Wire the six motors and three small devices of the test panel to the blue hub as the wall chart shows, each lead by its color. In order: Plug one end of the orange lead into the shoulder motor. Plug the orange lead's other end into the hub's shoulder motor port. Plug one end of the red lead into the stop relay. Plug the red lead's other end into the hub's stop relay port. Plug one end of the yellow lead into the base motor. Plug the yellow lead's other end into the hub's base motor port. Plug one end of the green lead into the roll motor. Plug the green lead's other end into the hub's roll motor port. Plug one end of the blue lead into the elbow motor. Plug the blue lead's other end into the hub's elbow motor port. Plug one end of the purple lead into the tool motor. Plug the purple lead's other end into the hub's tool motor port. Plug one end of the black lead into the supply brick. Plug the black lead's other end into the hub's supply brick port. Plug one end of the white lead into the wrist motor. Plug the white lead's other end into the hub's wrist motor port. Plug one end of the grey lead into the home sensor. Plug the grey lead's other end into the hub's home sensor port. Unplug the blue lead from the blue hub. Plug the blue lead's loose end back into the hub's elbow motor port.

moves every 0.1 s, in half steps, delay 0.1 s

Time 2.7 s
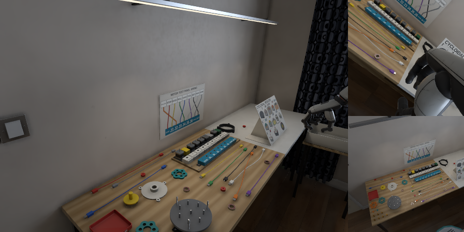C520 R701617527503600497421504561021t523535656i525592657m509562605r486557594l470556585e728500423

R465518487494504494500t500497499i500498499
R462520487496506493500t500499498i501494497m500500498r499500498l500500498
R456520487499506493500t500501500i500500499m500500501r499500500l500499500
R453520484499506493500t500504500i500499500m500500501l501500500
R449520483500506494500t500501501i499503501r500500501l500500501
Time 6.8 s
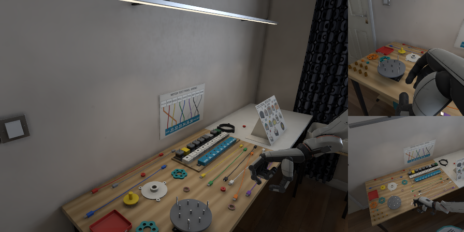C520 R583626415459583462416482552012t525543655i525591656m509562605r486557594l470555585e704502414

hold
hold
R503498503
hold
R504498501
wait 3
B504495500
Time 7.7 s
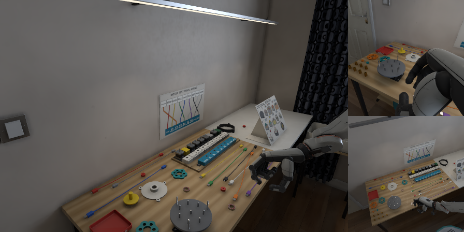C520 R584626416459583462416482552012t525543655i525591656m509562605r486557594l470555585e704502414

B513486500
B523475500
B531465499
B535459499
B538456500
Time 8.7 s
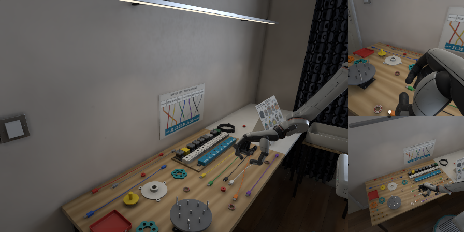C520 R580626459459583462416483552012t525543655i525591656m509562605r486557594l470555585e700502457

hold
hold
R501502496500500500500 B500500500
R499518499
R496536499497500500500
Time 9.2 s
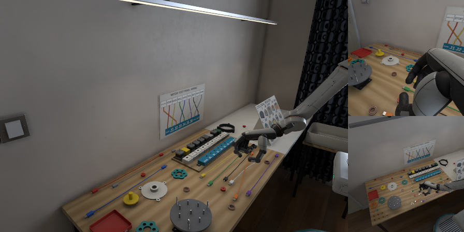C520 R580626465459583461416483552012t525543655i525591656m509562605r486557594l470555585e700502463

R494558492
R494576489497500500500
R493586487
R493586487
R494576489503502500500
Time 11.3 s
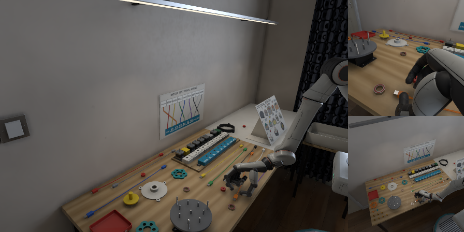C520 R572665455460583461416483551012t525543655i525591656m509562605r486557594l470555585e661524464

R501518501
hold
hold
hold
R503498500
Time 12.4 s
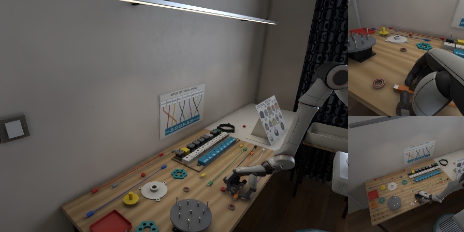C520 R572671455460583461416483551005t525548654i525586657m509562605r486557594l470555585e658528464

Rt500502500i501495500
Rt500503500i501495500
Rt500499500i500500499
Rt500503498i500496497m500500499r500500499l500500499
Rt500508496i501492495m500500496r500500496l501500496
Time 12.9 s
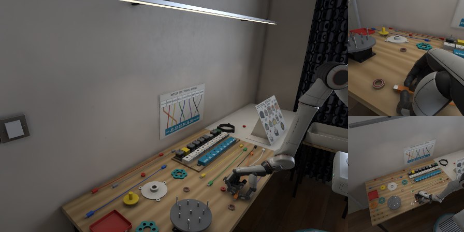C520 R572671455460583461416483551002t525549655i526582657m509562605r486557594l470555585e658528464

Rt501512495i502489495m500500495
Rm500500495r500500496l501501496
R503490500t501509496i501492497m500500495r500500496l501501496
R503480500t501506497i501495498m500500496r500501496
R500468500m500500496r500501496l500501497
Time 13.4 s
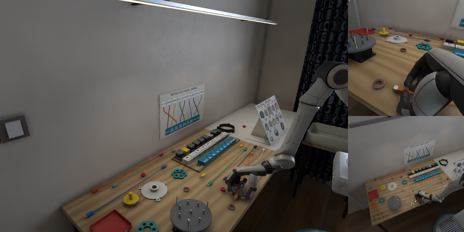C520 R572670455460583461416483551001t525549655i526581656m509562598r486557587l470556579e659528464

R501466501m500500496r500501496l500501497
R503478500m500500496r500501496l500501497
R503492500m500500496r500501497l500501497
hold
Rm500502498r499502498l500501498
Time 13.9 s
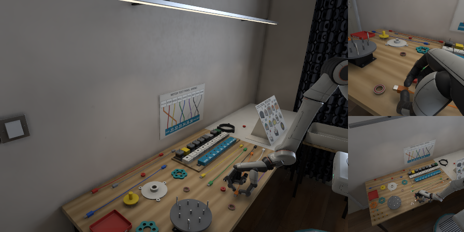C520 R572665455460583461416483551001t525549654i526581657m509562591r486558582l469558574e663523464

hold
R503496500499498501500
R503486503499494501500m500501499r500502499
R504472504499492499500
R506454506499486499500t501507497i501494497
R506442506499480499500t501506498i501495498
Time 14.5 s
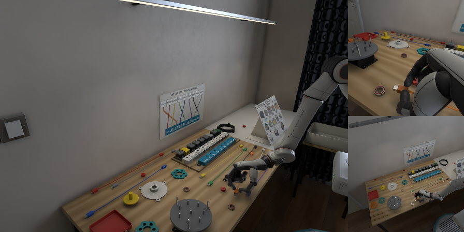C520 R572663455460583460414483549002t525549654i526581657m509564589r486560580l469559572e665522465

R506438508497480497500t501507497i501494497
R506438508497480497500t501508496i501493496
R506438508497478497500t501509496i501492496
R506442508499480496500t501511495i501490495
R506442508499480496500t501512494i502489495
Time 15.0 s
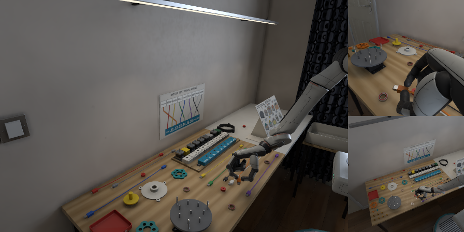C520 R574647456471583452406485532002t525549655i526581657m509564589r486561580l469559572e676513469

R504440507499480499500t501514493i502488494
R506438508499478499500
R506434508499476496500t502515493i503487493
R507428513499476496500
R510418516499472496500
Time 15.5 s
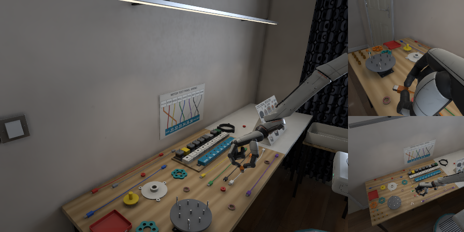C520 R575631458483583447402488513002t525549655i526581657m509564589r486561580l469559572e685508470

R514404520499466496500
R518392524499460493500
R521386527500458492500
R523384528500458492500
R524386527500458492500
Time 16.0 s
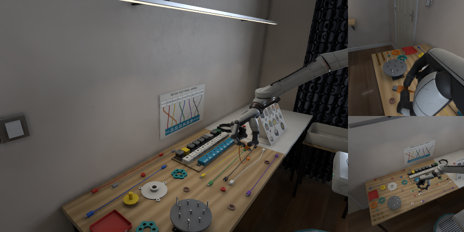C520 R580606463503584446402493483002t525550655i527581657m509564589r486561580l469559572e692506472

R523390525499458493500
R518398527499460493500
R513414533500464492500
R490466558497476492500
R467520586494488492500
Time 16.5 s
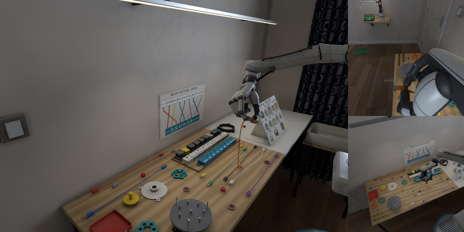C520 R586578471526584453414499450002t525550655i527581657m509564589r486561580l469559572e687509477

R455554599
R452562599
R455564593499498501500
R456562589501498507500
R459554569507496521500
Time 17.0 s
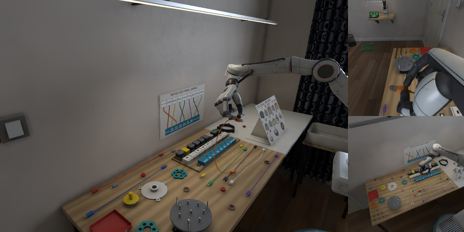C520 R576588493532582453416501445002t525550655i527581657m509564589r486561580l469559572e667529494

R465544547510494533500
R480522520507496524500
R494508506
R499500501503500503500t503513494i501488495
R500498500t502509496i500492497
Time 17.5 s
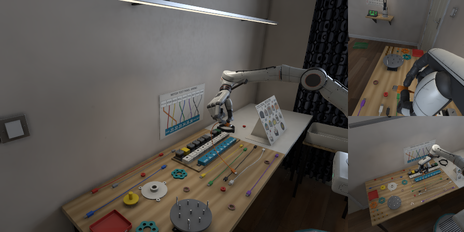C520 R567599507520588458419490442002t525550655i527581657m509564589r486561580l469559572e663538500

Rt502507497i500494497
hold
hold
R503498497
hold
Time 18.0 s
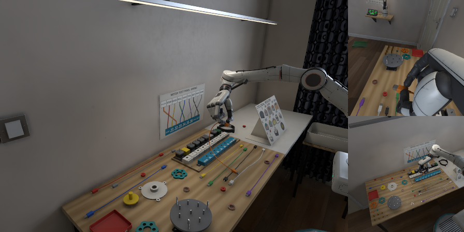C520 R566599507519589458419491442002t526550655i526581658m509564589r486561580l469559572e663538499

hold
hold
hold
R493510504506498517500
R482522510513496533500
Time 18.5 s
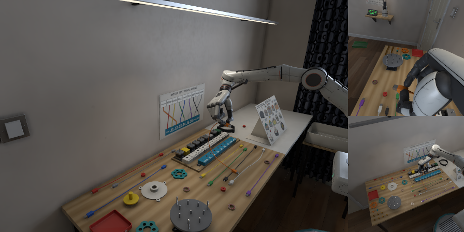C520 R566599507519589458419491442002t526550655i526581658m509564589r486561580l469559572e663537499

R479526513518496538500i501493496
R476526513521498538500t501509496i501491496
R476524513521498538500t501510495i502490495
R479524513524498535500t501512494i502489494
R479526513525500534500t501513494i502488493
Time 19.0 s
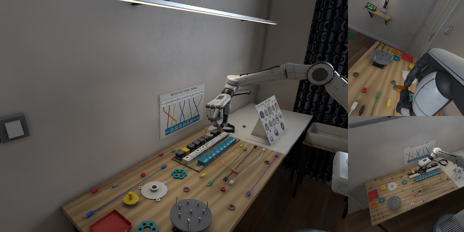C520 R558607510491596472427475437002t526550655i526581658m509564589r486561580l469559572e668530497

R479524510528500534500t502514493i503486492
R479524510530500533500
R479524510530502530500
R480524508530502527500t501514493
R482522507531500525500
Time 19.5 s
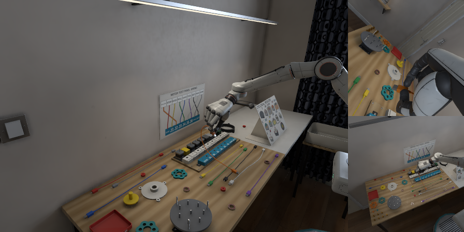C520 R551613514465593494435471430002t526550655i526581658m509564589r486561580l469559572e672524492

R482520507530500524500
R483520508528502523500
R484520507530500521500
R484518504528500520500
R484518504527500518500
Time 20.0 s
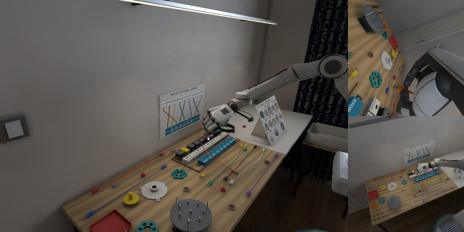C520 R543620518444580520440478423002t526550655i527581658m509564589r486561580l469559572e673521489

R484518507528500517500t501513494i501488493
R484518507528498517500t501512495i501489494
R483520508530498516500t501513494i502488493
R476532513528498514500t502514493i503487492
R462542518525498511500
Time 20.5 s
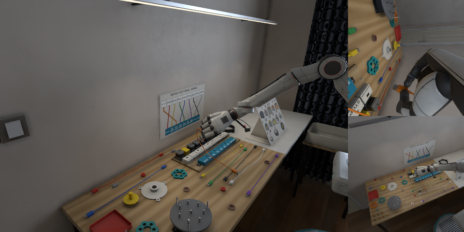C520 R538625521432563538444489418002t526550655i526581658m509564589r486561580l469559572e670523487

R442558527516498507500t501514493
R431568533507500504500
R441572528
R459562516
R477544506
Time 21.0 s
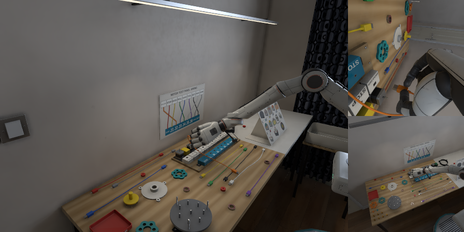C520 R522641529429555545445497417002t526550655i527581657m509564589r486561580l469559572e657540492

R487528501
R494512500
R500502500t501513494i501488494
Rt500508496i500492496
Rt500507497i501494497
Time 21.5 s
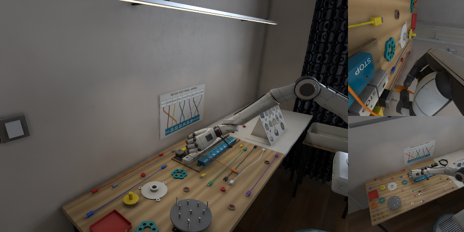C520 R518648529429554545445497417002t526550655i526581657m509564589r486561580l469559572e653547494

hold
hold
hold
R503496503
hold
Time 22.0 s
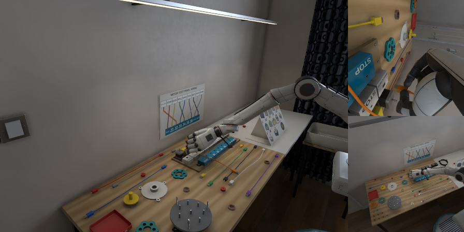C520 R518648529429554545445497417002t526550655i526581658m509564589r486561580l469559572e653547494

hold
hold
R504510499506496503500
R504520499510492504500
R504528499510492504500t500508496i501493496
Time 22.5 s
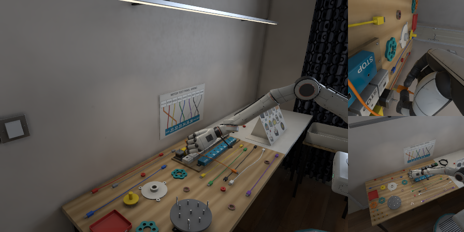C520 R518649530428553545446497416002t526550655i526581658m509564589r486561580l469559572e653548494

R503524500507494504500t500507496
R504522499i501494497
R503512500
R503504500
R503502500
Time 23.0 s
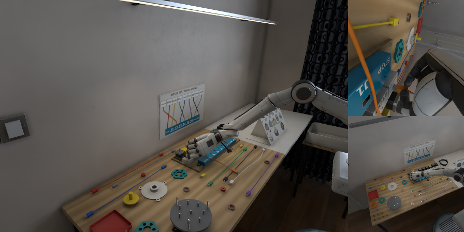C520 R518655529425549545449501414002t525550655i526581658m509564589r486561580l469559572e651552495

R503502500
R503502500
Ri501493496
Rt501509496i502491495
Rt501510496i502490495
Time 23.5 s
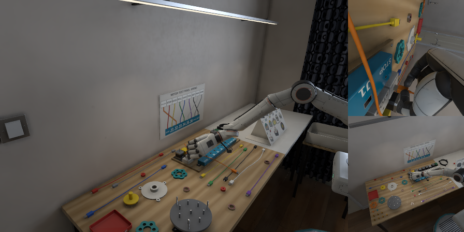C520 R518656529425549544449501414002t525550655i526581658m509564589r486561580l469559572e651553495

Rt501511495i502489494
Rt501513494i502487493
R503502500t502514493i503486492
hold
R503504500
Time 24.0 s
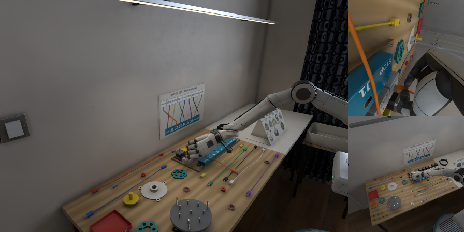C520 R518656529425549544449501414002t525550655i526581658m509564589r486561580l469559572e651553495

hold
R504504501
R504504501
R503506500
hold
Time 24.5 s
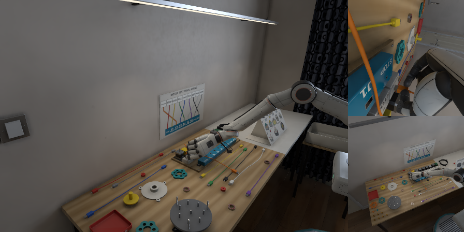C520 R518656529425548544449501414002t525550655i526581657m509564589r486561580l469559572e651553495

R503506500
R504504501
hold
hold
R503500500t501510495i501489494
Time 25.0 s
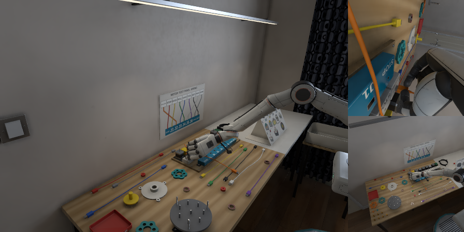C520 R518657529425549544449501414002t525550655i526581657m509564589r486561580l469559572e651553495

R503496500t500504498i500496498
Rt500499500i500501500
R501492501i501502500
R499484501499506501500t500498500i500503500
R497478503499514501500t500497500i500503500
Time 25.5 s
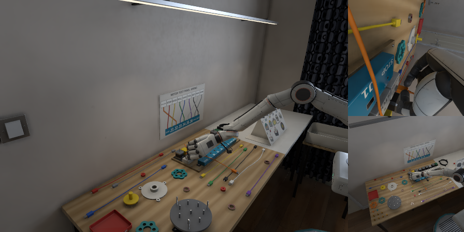C520 R518656529425549545449501414003t525549655i526582657m509564589r486561580l469559572e651553495

R493478501496522501500t500498500
R492482503493528501500t500501500i500502500m500499505r500498503l501498503
R496488501496520501500t500501500m500498510r500496505l500499505
Ri499500499m500497511r500497508l501496506
Rm500499509l501498507
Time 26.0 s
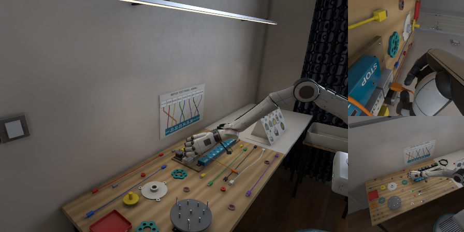C520 R517652531434550555435497424005t525548655i526586657m509562597r486558584l469557576e651549491

Rm500500503l501499506
Rt499503500i500497500m500501505r500500506l501500505
Rt500505500i501495500
Rr500500504
Rt500504500i500495500
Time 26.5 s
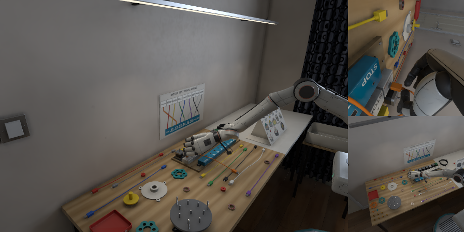C520 R517652531433550555435497424000t524551654i526582657m509562605r486557593l470555584e651549491

Rt500503500i500495500
Rt500503500i501495500
Rt500503500i501495500
Rt500504500i500499500
Rt500504498i500495497m500500498r500500499l500501499
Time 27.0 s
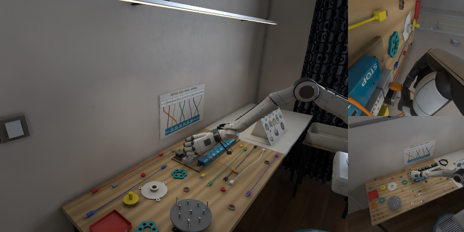C520 R517652531433550555435497424000t524555655i527576658m509562606r486557594l470555585e651549491

Rm500500497r500500498l500501498
Ri501494497m500500496r500501497l500501497
R501502501t501504498
R501506501r500500498
R503510503m499500499
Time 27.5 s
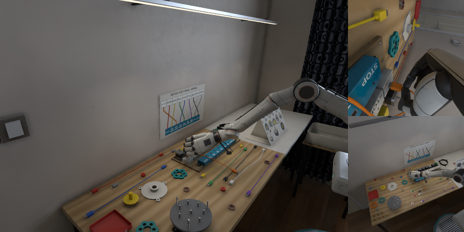C520 R516652531433550555435497424000t524555655i526575657m509562602r486558590l469556582e651549491

R504512501l501500499
R504514501
R506518500t502505498m500500498r500501499
R507522501t502506497i501494497l500500499
R508526500
